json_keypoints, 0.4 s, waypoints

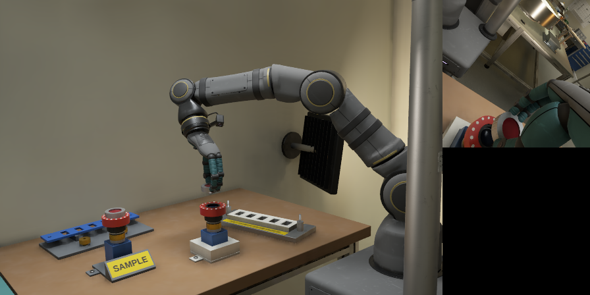R 368 267 162, 0 0 -100, -96 26 0, 32, tips 14 17 105, 18 61 105, 4 62 105. Base. Camera -455 858 428, 78 -59 -18, -61 -79 -4
{"arm": {"points": [367.6, 266.9, 282.0, 393.0, 259.7, 162.0, 342.8, 273.5, 161.9], "thumb": [13.9, 16.9, 104.5], "index": [17.6, 61.1, 105.2], "middle": [3.7, 62.0, 105.1]}, "base": [0.0, 0.0, 0.000]}

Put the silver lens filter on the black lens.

{"arm": {"points": [366.8, 265.5, 268.3, 385.1, 260.0, 148.4, 348.8, 270.0, 148.3], "thumb": [15.8, 38.0, 99.5], "index": [17.7, 47.6, 102.3], "middle": [4.1, 54.5, 103.1]}, "base": [0.1, 0.0, 0.000]}
